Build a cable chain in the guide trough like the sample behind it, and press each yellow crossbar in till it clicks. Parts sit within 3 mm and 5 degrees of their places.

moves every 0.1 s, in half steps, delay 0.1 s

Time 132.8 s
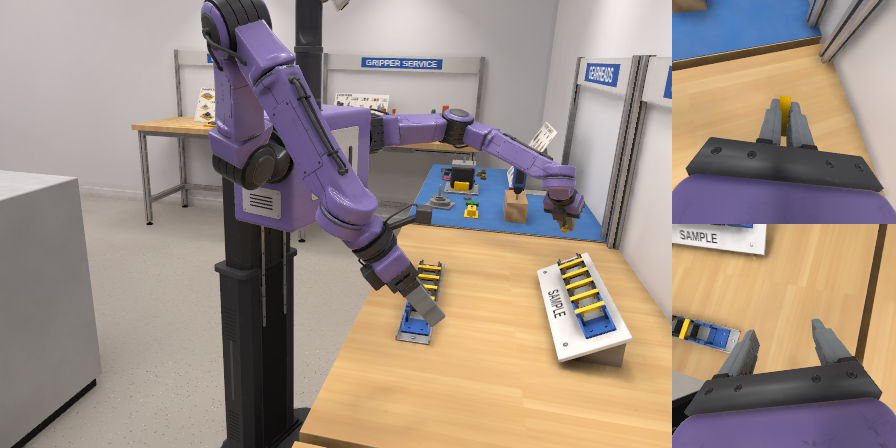C518 R536599442564576509513500401075e457492468 L661615608545574549574500432014e584549642

L394500406500528500500
L394502406500526500500
L394502406500526500500
L395502403501528502500
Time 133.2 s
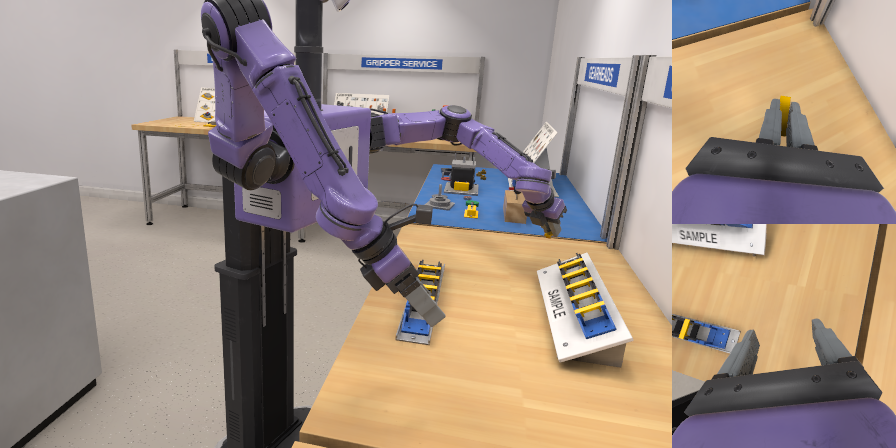C518 R536599442564576509513500401075e457492468 L644615592553574541562500422014e584548642

L393502404501528502500
L393502404501528502500e515494458
L393500404501528502500e517496449
L394500406500528500500
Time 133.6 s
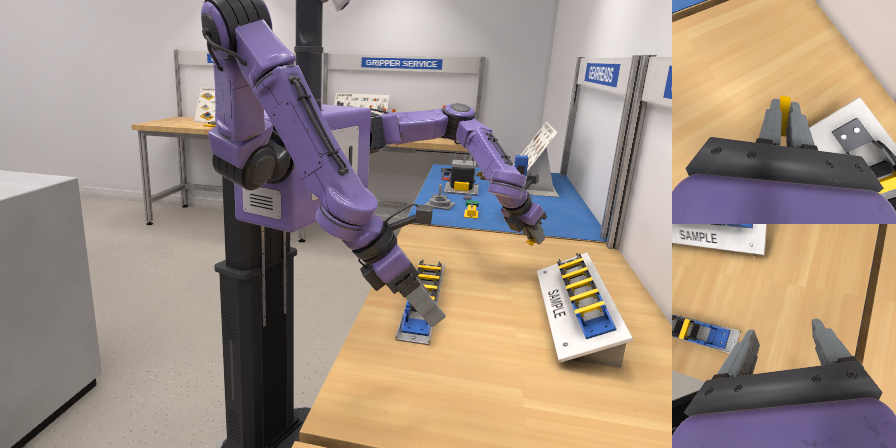C518 R536599442564576509513500401075e457492468 L628615576558574533549500413014e586546636

L394500406500528500500
L394502406500528500500
L393502404501528502500
L393502404501528502500
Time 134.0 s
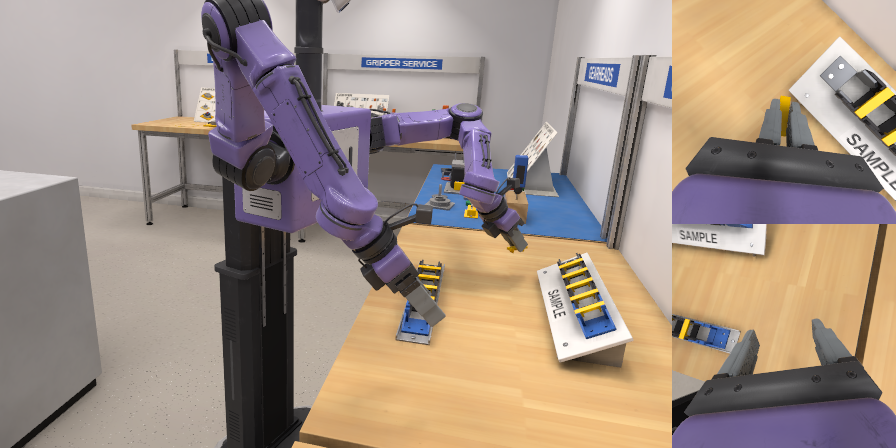C518 R536599442564577508513500401075e457492468 L611615561563574524535500406014e589545624

L393500404499528502500
L393500404498528501500
L394500406498528501500
L394500406500528500500
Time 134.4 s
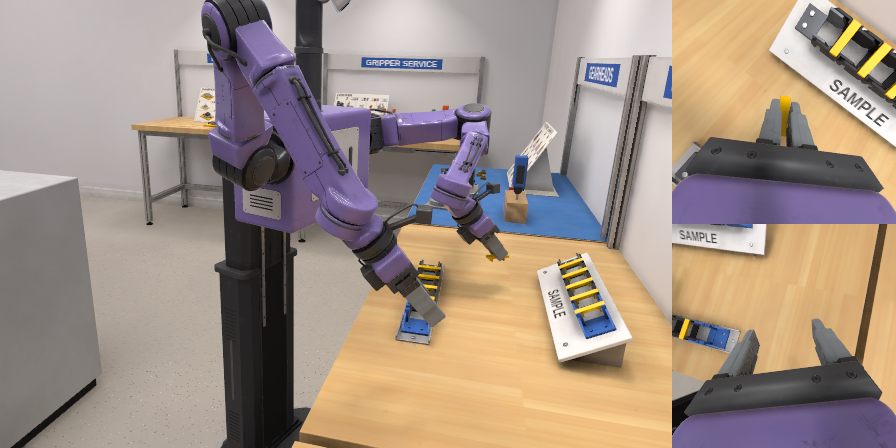C518 R536599442564577508513500401075e457492468 L596615547565574515522500402014e590544611

L394500406501528502500
L393500404501528502500
L391500404498530501500
L391502404498530501500
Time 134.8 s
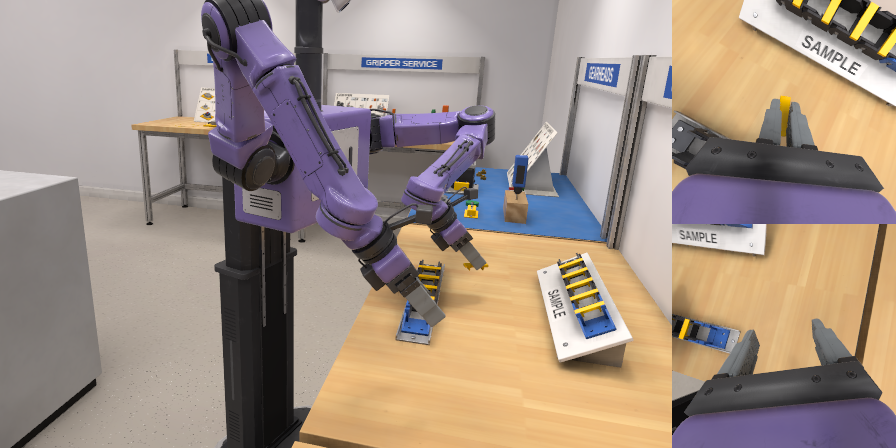C518 R536599442564577508513500401075e457492468 L579615531567575505507501400014e587544593

L392504406498530501500
L394508406500528500500
L394516406500528500500
L397524409498528501500
